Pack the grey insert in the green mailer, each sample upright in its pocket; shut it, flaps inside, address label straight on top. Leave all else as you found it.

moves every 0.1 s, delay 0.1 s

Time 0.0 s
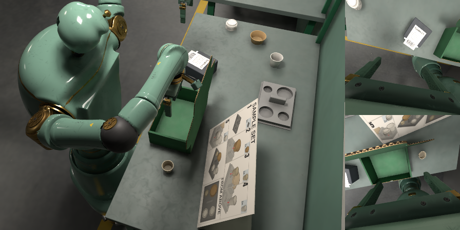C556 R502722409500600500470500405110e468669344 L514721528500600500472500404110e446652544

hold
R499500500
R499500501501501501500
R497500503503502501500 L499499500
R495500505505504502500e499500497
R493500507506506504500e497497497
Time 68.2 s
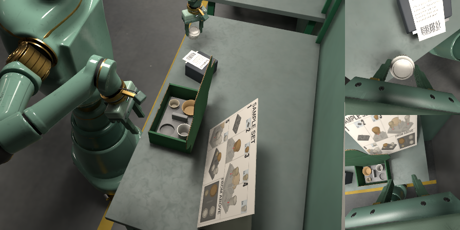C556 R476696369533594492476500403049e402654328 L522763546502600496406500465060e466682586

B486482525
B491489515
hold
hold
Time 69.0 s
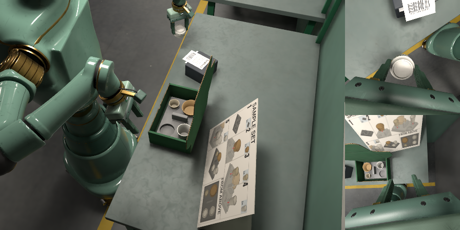C556 R476696369534594495484500401049e405654323 L507763550502600496409500458060e448682584

hold
L499496488500499500500
L497491473499498500500
L497487458499497499500
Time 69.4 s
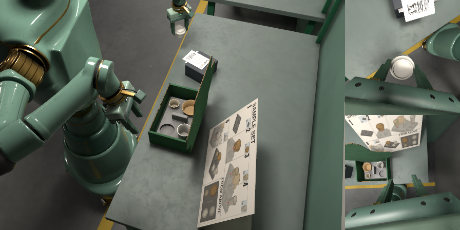C556 R476696369534594495484500401049e404654323 L507762546502600496410500457060e449682584

L497487449498496499500
L498489444498496500500
L499492443499497500500
L500495443500497500500
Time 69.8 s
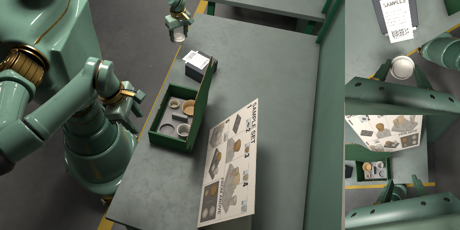C556 R476696369534594495484500401049e404654323 L506758527503600494412500453060e455683579

L500497443499496500500
L499499443499496500500e531503466
L499500443499497500500
L499500443499497500500
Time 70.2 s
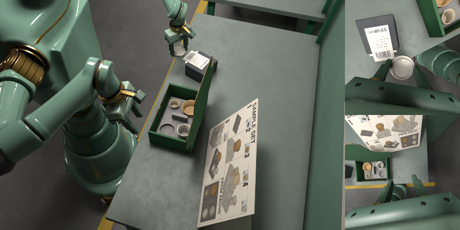C556 R476696369534594494484500401049e405654323 L506757503504600494415500448060e469685566

L497502443499497500500
L496503443499497499500
L495503443498497498500
L494504444497498498500
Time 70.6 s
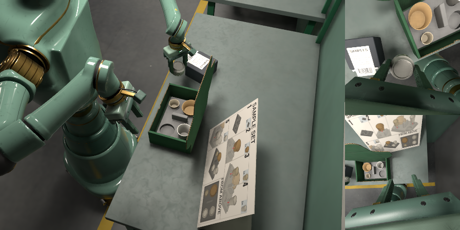C556 R476696369534594494484500401049e405654323 L505758475504600494417500444060e481688543

L494505444497498498500
L493505444498497498500
L492506443498497499500
L491507444497497498500
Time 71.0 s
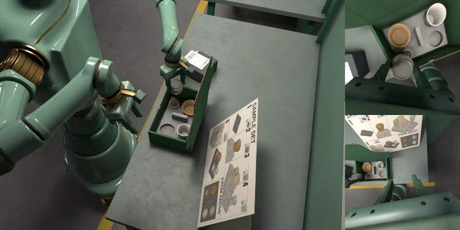C556 R476696369534594494484500401049e405654323 L503760454507599492419500441060e485691528

L490509445497497498500
L489511446497497498500
L488512449497496498500
L488512460498496498500
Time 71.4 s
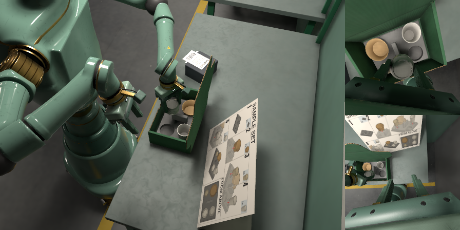C556 R476696369534594494484500401049e405654323 L499764431509599489422500437060e483695506

L490511473498497499500
L494507487
hold
hold
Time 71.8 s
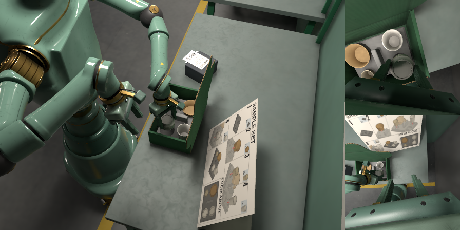C556 R476696369534594495484500401049e405654323 L495768418511599487425500434060e479698494

hold
L499510504
L498520506
L498527505
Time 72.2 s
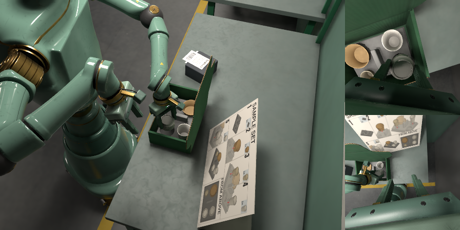C556 R476696369534594495484500401049e404654323 L495770418511599487425500434060e479699495

L499528502500499499500
L500523501
L500516501
L499512500
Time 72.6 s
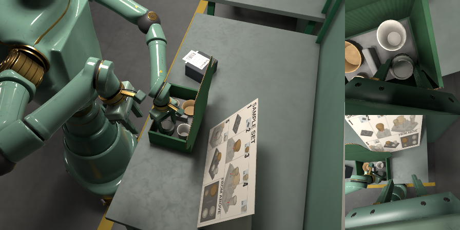C556 R476696369534594495484500401049e404654323 L495781419512599488426500433060e476705494

L499512500500501500510
L500510500499501501507
L501504500
hold
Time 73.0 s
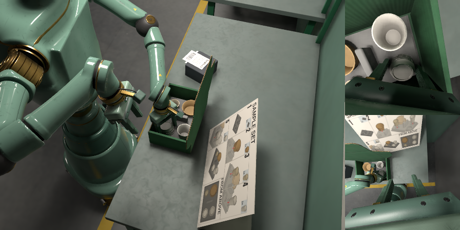C556 R476696369534594495484500401049e404654323 L495786419512599487425500434068e474708493

L499500500500500500500
hold
hold
hold
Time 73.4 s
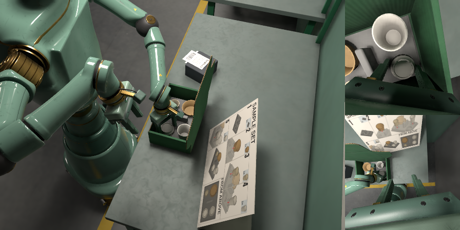C556 R476696369534594495484500401049e404654323 L495786419512599487425500434067e475708493

hold
R502500502500495500494 L500487500
R506500505500490501486 L500471500
R510501507500485501500 L501456501e515474508
R513502509500482501496 L501449503500501500479e516469509
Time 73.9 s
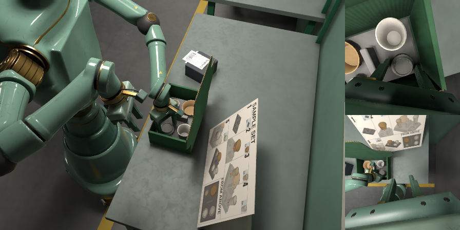C556 R477696370534594497491500400035e405654323 L495780419512598487425500434067e476705495

R514505509500481501500 L506453512500507500500
R515506508500482501500 L511462522499513500463
R516507508500482500500 L514467528498517499500
R517508508499481500500 L514467530498519499500
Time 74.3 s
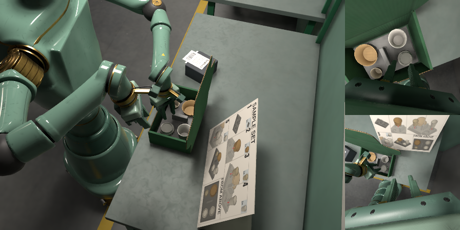C556 R483698373531595506518500402031e410654324 L497761424511598485419500441030e483694503

R518510508499481501500 L511466530498520499500
R519511508500482501500 L511465530497519499500
R519511507500482500500 L518464531497518499500
R519511507500482500500 L524465533498517499500
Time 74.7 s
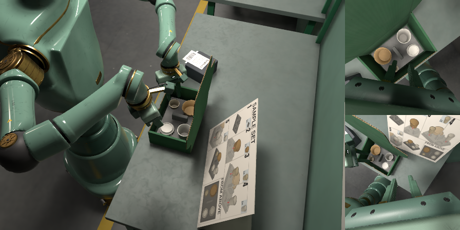C556 R491702376527595513544500410031e418656326 L502747437508597479406500466030e486688519

R517510506499481501500 L529465533499517500500
R517509506499481501500 L532466533500517500500
R522511506499482500500 L534467533500516500500
R526514506499482500500 L534470532500515500500
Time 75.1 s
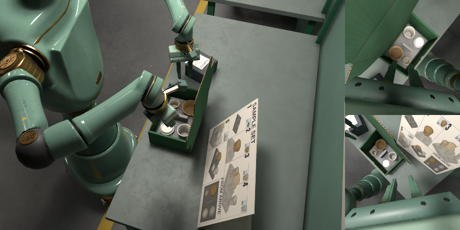C556 R499707379521596519568500426031e426658329 L514732451502597475400500491030e486681531

R526518507499482500500 L536473531500516500500
R523522508499482500500 L538478528500517500500
R520525508499481500500 L539491521500516500500
R516527508499482500500 L538505514500514499500
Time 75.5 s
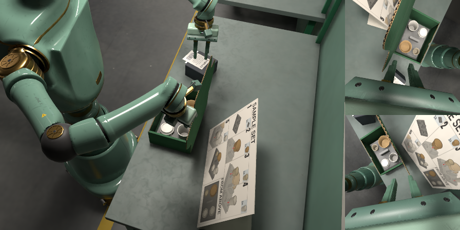C556 R510715382514596523585501447031e437663336 L529720464496597475401500515030e486676533

R512525508499485499500 L528516504500510499500
R509519507499489499500 L517519497500506499500
R504510504 L507513496
R501503501 L501505498
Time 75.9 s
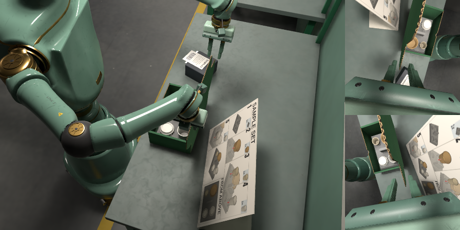C556 R516725386508597524595500468031e445669342 L542725467491596475405499531030e487678522

hold
R499499500500500500500
L500500500
hold
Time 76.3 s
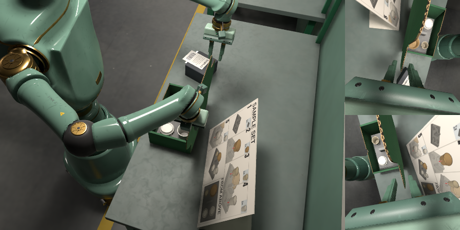C556 R516726386508597524595500469031e445670342 L542726466492597475405500531030e487679521

hold
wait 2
R499499500
Re500496500 L499499500
hold
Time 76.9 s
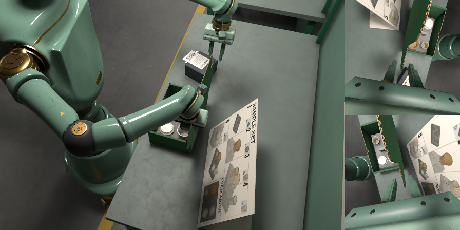C556 R516726386508597524595500469031e445670342 L542726466492597475405500531030e487679521

L499499500
hold
R499503501 L498503498
R499510501 L494508494
R499516502500501500500 L492514492500499501500
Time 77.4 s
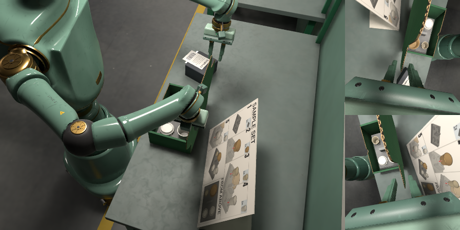C556 R516727386508597524595500469031e445669342 L542727466492597475405500531030e487679521

R500519504 L494518493
R501518505 L497519494500500500500
R501516504 L498518496
R500511503 L498512497
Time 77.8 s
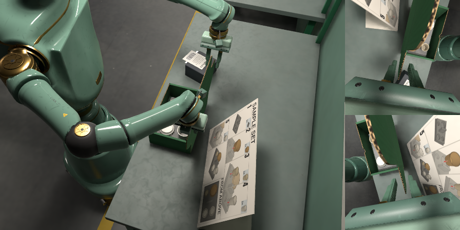C556 R516734387508597524595500468031e446673343 L540734463492597475405499530030e487683520

hold
hold
hold
R500499500500500500470 L500499500500500500470
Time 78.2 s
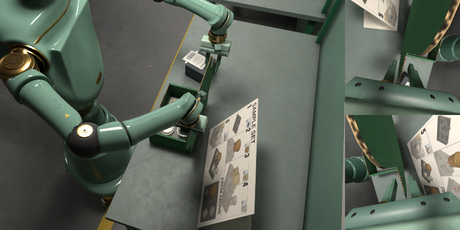C556 R516737388508597524595500468031e446675344 L539737462492597475405500530030e486685520

hold
hold
R499500501
R498500501500503500500 L498500501500497500500
